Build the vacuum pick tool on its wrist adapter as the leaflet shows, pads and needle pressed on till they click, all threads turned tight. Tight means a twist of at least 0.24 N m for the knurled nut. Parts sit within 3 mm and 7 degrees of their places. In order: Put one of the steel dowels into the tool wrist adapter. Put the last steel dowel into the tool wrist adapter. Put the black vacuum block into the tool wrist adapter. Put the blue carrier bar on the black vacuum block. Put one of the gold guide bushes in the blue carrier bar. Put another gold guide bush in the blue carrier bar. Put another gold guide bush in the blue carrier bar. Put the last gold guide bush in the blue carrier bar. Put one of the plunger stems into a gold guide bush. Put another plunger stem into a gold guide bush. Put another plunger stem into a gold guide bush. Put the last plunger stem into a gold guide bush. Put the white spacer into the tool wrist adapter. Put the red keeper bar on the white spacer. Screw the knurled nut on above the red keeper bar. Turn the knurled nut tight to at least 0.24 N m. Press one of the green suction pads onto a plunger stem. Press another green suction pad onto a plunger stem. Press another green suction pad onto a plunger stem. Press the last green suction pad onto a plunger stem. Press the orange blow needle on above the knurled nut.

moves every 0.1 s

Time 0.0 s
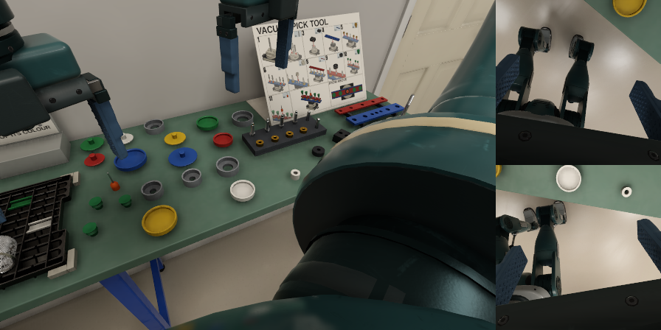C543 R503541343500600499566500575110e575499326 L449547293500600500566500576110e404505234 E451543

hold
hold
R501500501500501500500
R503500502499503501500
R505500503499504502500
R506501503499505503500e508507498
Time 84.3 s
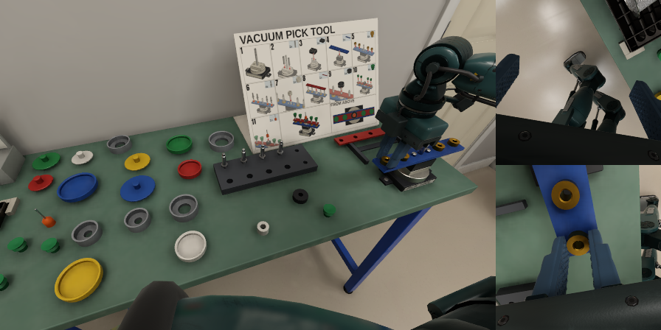C545 R574594344501600499533499405021e621539285 L367562244500600500546500589110e376536175 E482545

hold
hold
R500500500500500500510
R500500500500500500508
hold
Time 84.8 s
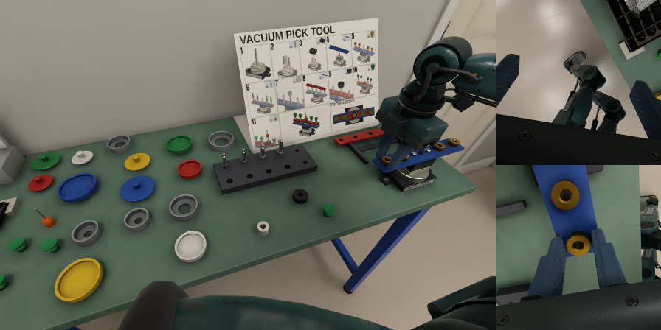C545 R574594344501600499533499405027e621539285 L367562244500600500546500589110e376536175 E482545

hold
hold
R500496500
R499490500
R490487504
R477487510
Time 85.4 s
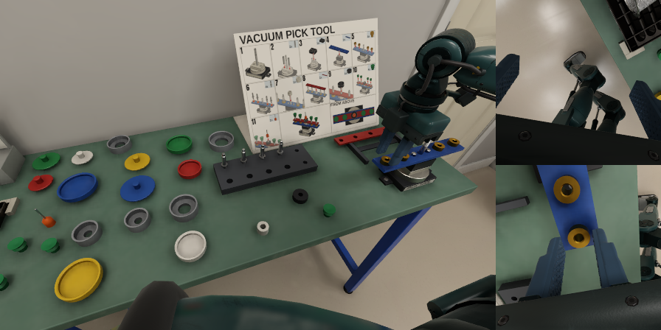C545 R573590345501600499533499405029e620539287 L367562244500600500546500589110e376536175 E482545

R465493515e482498530 Le501500500
R457499518
R454502519501501500500
R453504519
R453504519500500501500
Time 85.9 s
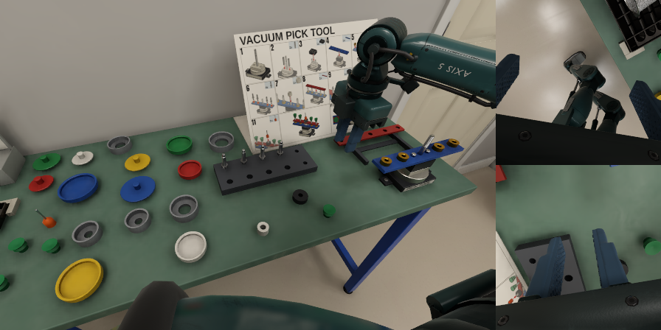C545 R550590354501600500532499405029e607540305 L367562244500600500546500589110e376536175 E482545

R453503519e464500532
R453503520e462499529
R454504520e459500527
R458510517
R466518514
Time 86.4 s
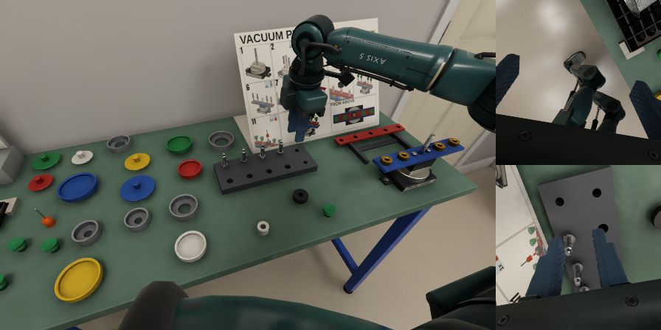C545 R525592365501600499532499405029e586540320 L367562244500600500546500589110e376536175 E482545

R479524509
R492527504
R500524501
R501516499
R500508500
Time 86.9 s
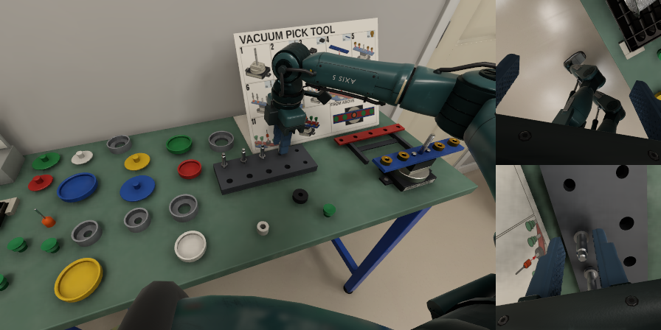C545 R519604367500600500532500405029e580545323 L367562244500600500546500589110e376536175 E482545

hold
hold
hold
R500499498500500500471
R500499497
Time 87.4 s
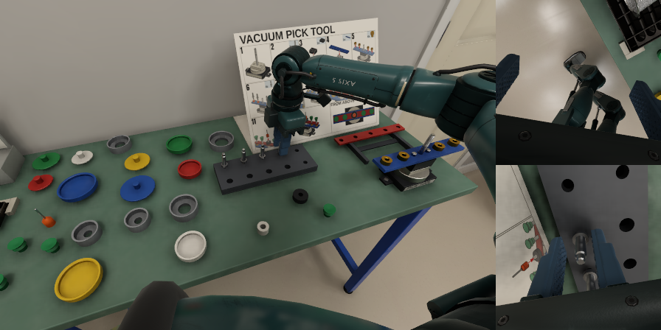C545 R519605366500600500532500405022e580545322 L367562244500600500546500589110e376536175 E482545

hold
R501499499
R501497500
R500493500
R500487500
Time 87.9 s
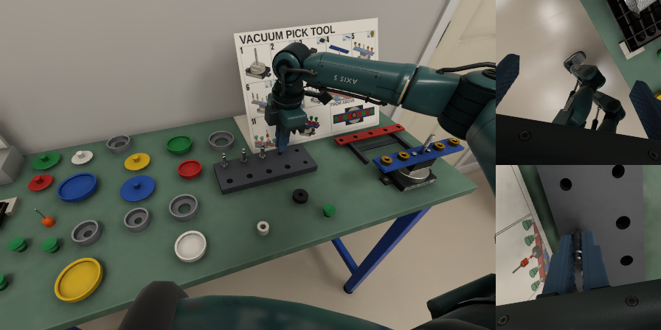C545 R519603366500600500532500405009e581545322 L367562244500600500546500589110e376536175 E482545

R502482499
R513478499
R527477498
R540481497
R550487497
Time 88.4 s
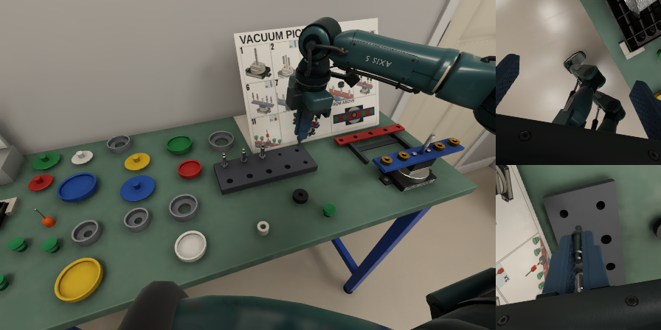C545 R533592365500600500532500405009e589541318 L367562244500600500546500589110e376536175 E482545

R554490497
R554490496
R554490496
R554490496
R555490496
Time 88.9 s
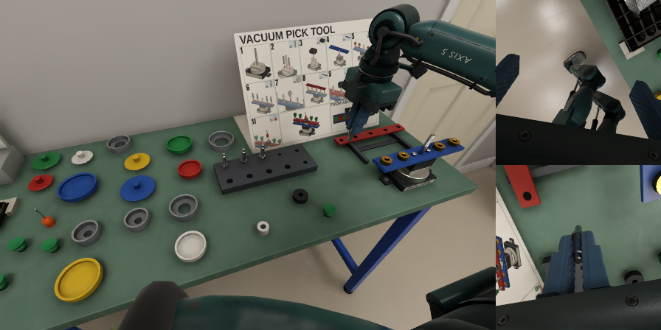C545 R563586363500600500532500405009e607539305 L367562244500600500546500589110e376536175 E482545

R555490497
R554491497
R554491496
R554490496
R554490496500500499500
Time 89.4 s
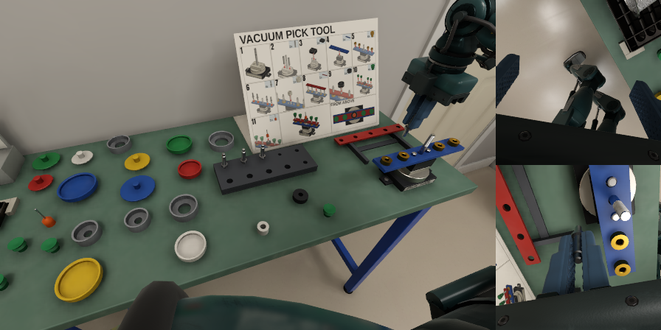C545 R593581361500600499532499405009e617538292 L367562244500600500546500589110e376536175 E482545

R554491497
R554492497
R550496497
R542502497
R528507498
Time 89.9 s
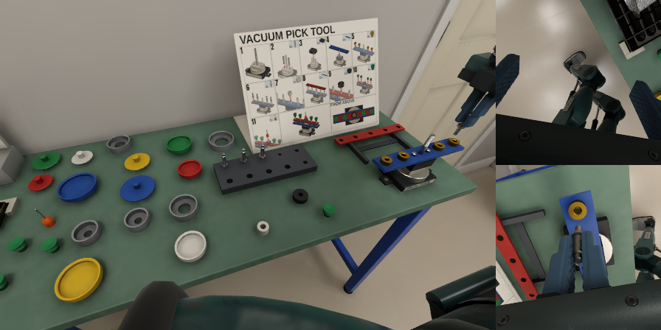C545 R619579359500600499532499405009e620537286 L367562244500600500546500589110e376536175 E482545

R513510499
R504507500
hold
hold
hold
R499501501
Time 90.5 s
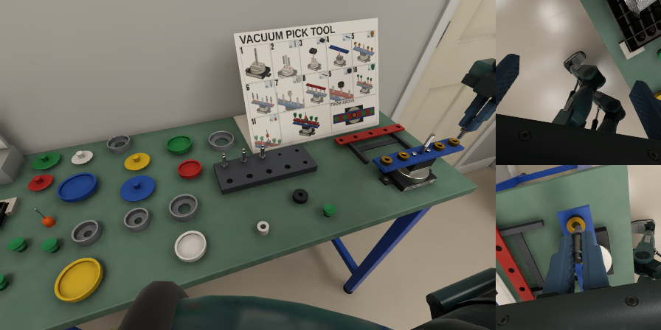C545 R621582359501600499532499405009e621538285 L367562244500600500546500589110e376536175 E482545

R499503502
R499504502500500501500
R499504501
R500504500
R500505500
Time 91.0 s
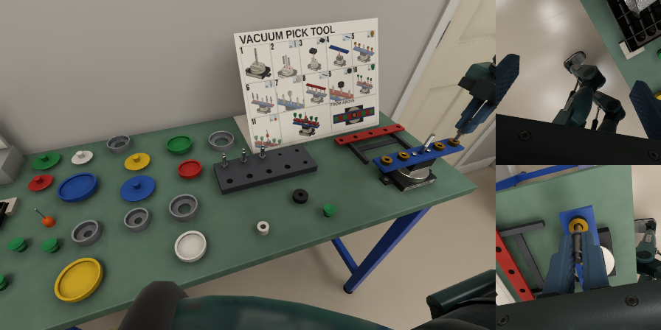C545 R621584360500600499532499405009e621538286 L367562244500600500546500589110e376536175 E482545

R500505500
R500505500
R500505500
R500505499
R500505499
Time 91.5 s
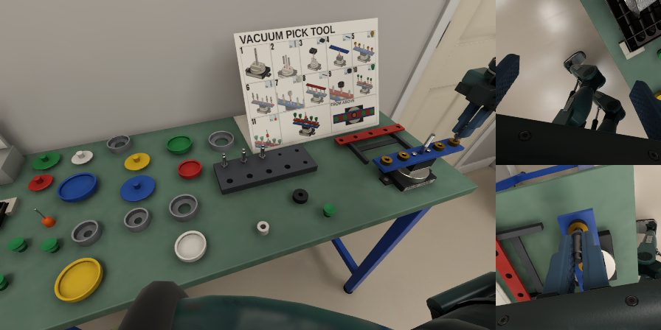C545 R621587360500600499532499405009e621538285 L367562244500600500546500589110e376536175 E482545

R501505500
R501505500
R500505500500501500500
R500505500
R500503500
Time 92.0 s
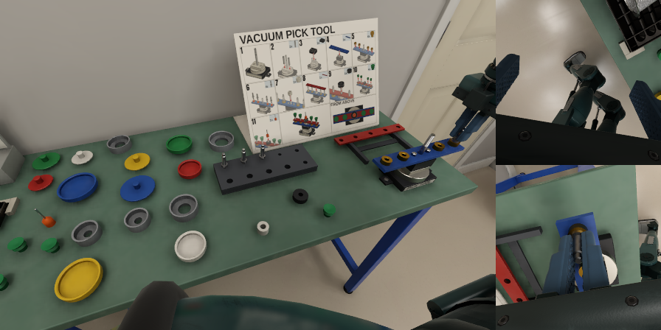C545 R621590360500600499531499405009e621539285 L367562244500600500546500589110e376536175 E482545

hold
hold
R500501500500500500513
hold
R500500500
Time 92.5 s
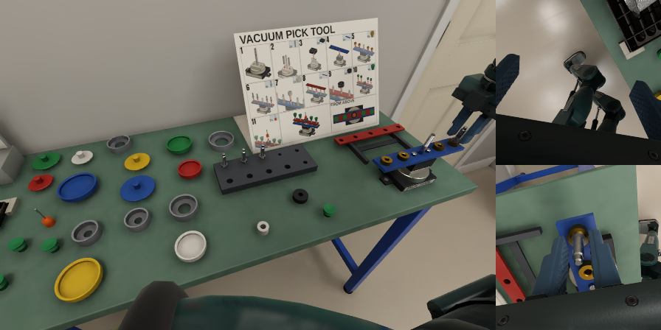C545 R621590360500600499531499405022e621539285 L367562244500600500546500589110e376536175 E482545

hold
R500498500
R500493500
R500486500
R500478500
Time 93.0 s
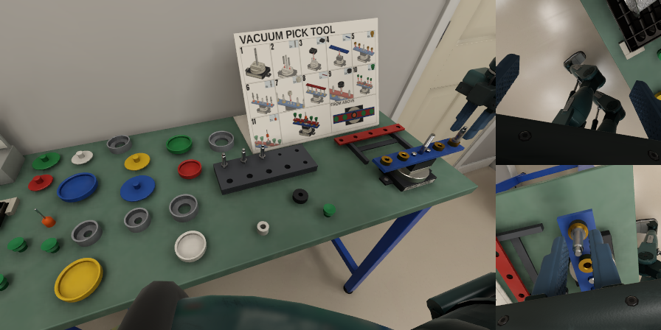C545 R621585360500600499531499405022e621538285 L367562244500600500546500589110e376536175 E482545

R495474500
R483474500
R468478500
R455490501
R447501502e495497510 Le501500500
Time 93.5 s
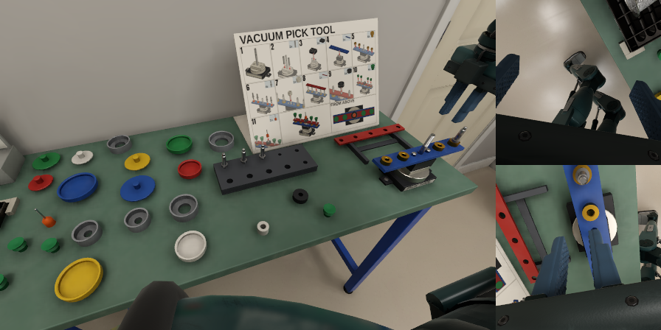C545 R605576360500600500531500405022e620538288 L367562244500600500546500589110e376537176 E482545

R445507501e493497512
R445508501500499500500e491499514 Le501499500
R446509501e488501517
R445508502e486500519
R445508501 Le501499499
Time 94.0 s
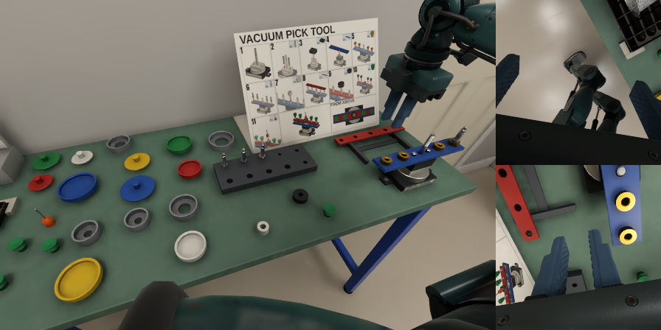C545 R575580361501600500532499405022e614537296 L367562244500600500546500589110e376537176 E482545

R446508501
R445509501
R445509501
R445508501
R446508501
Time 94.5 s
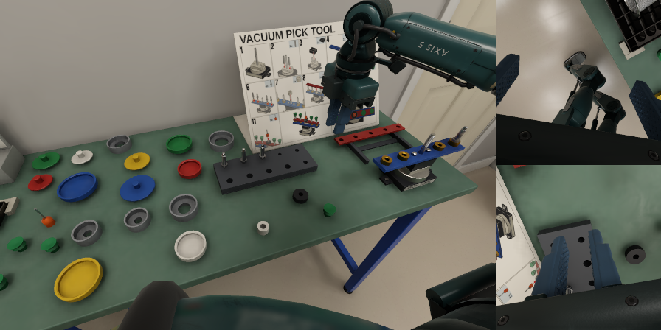C545 R544584361501600500532500405022e602538310 L367562244500600500546500589110e376536175 E482545

R446508501
R446509501
R445509502e461500523
R447512502500500500500
R452518501
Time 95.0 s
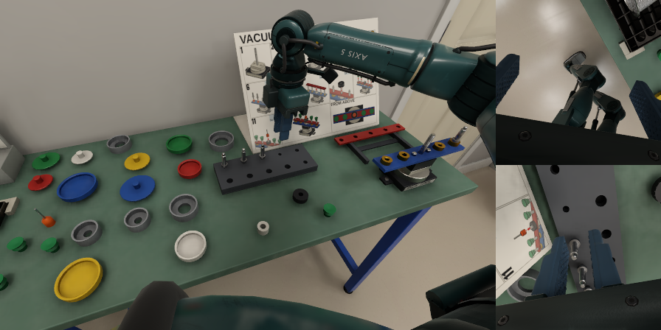C545 R515590362501600500532499405022e581539322 L367562244500600500546500589110e376536175 E482545

R462526500
R480531500
R495530501
R501522501
R501513500
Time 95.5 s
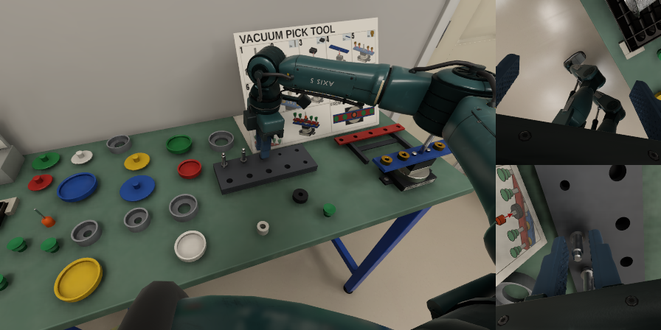C545 R507604362501600500532499405022e573545325 L367562244500600500546500589110e376536175 E482545

R500506500
hold
hold
hold
R500499500499500500478
R499498500
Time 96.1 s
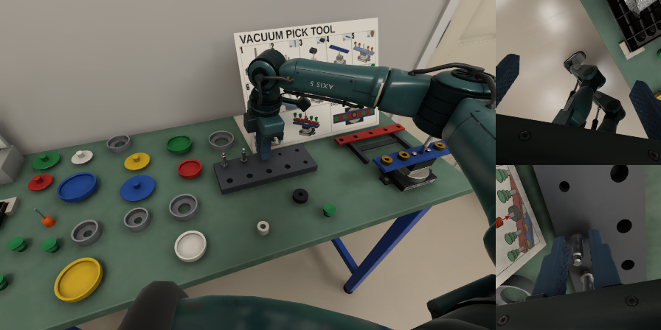C545 R508605362501600500532500405022e573546325 L367562244500600500546500589110e376536175 E482545

hold
R500499500
R500496500
R500492500
R500487500
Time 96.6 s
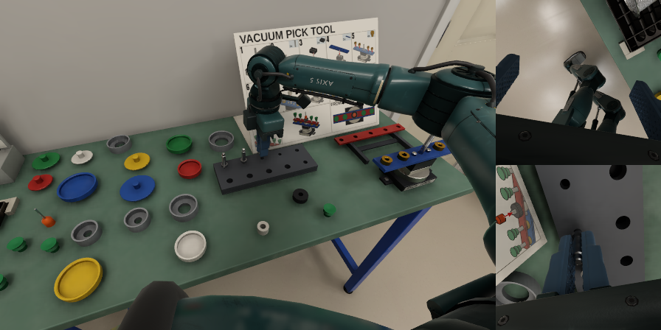C545 R507604362501600499532499405009e573545325 L367562244500600500546500589110e376536175 E482545

R502482500
R510475500
R520471499
R534472498
R544477497
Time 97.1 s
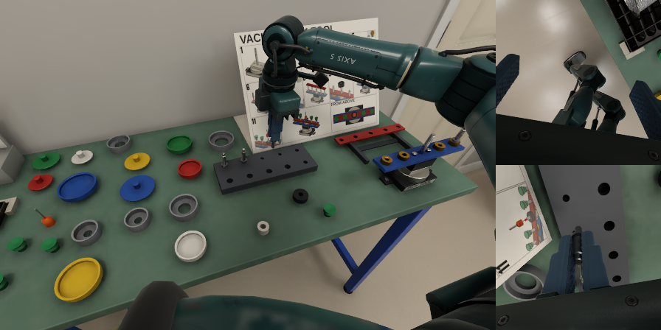C545 R516590362501600499532499405009e580540323 L367562244500600500546500589110e376536175 E482545

R550481497
R552484497
R552486497
R553486497
R552485497
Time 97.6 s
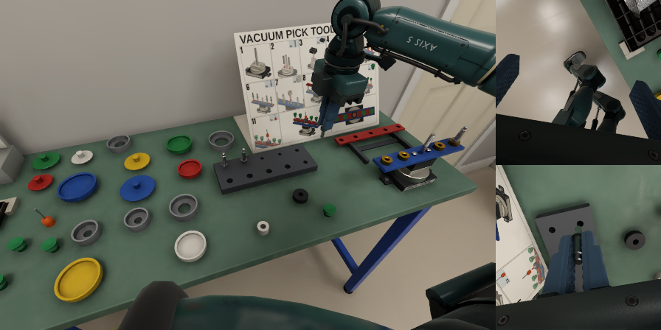C545 R541582360500600499532499405009e600537311 L367562244500600500546500589110e376536175 E482545

R552485497
R552485497
R552486497
R552486496
R552487497
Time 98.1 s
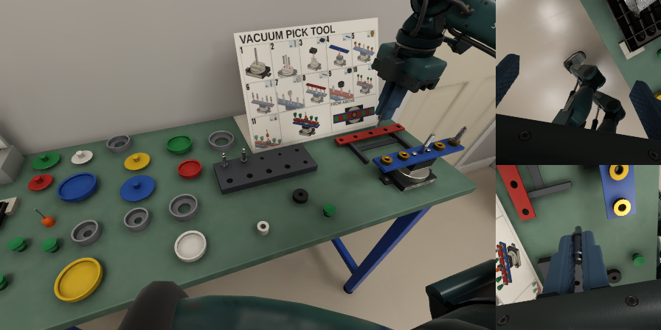C545 R573573358500600499532499405009e613536298 L367562244500600500546500589110e376536175 E482545

R553489497
R554492497
R553499497
R550508497
R540519498
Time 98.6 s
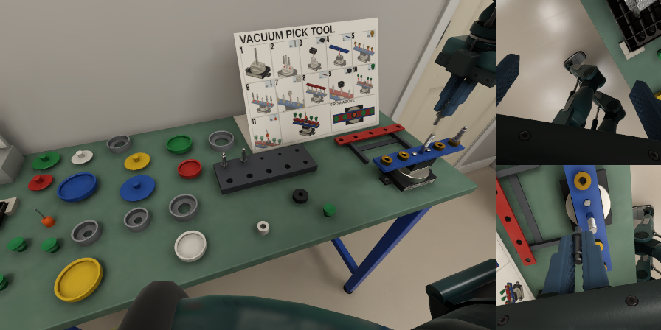C545 R602571357500600498532498405009e620536287 L367562244500600500546500589110e376536175 E482545

R528527498
R514525499
R505517500
R500508500
R500502500
